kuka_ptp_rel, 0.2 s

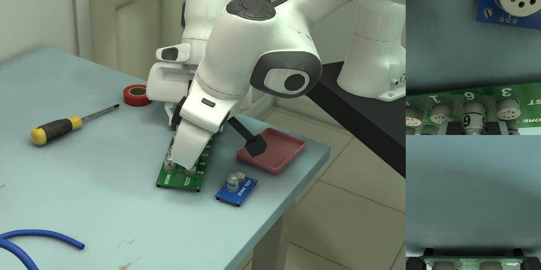R joints -59 58 61 130 -81 23 2, 585 -214 18, 24 37 -90, -85 53 -1, 74. L joints 59 48 -22 92 35 30 -26, 635 -107 35, 20 -21 -96, 68 73 -2, 18. Camera 980 660 595, -36 -77 -53, -92 40 4

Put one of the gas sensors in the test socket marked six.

R: GRIP(62.0)
L: PTP_REL {A1 0.10, A2 -0.43, A3 -0.34, A4 -0.36, A5 -0.49, A6 0.81, A7 0.45}
L: GRIP(0.0)
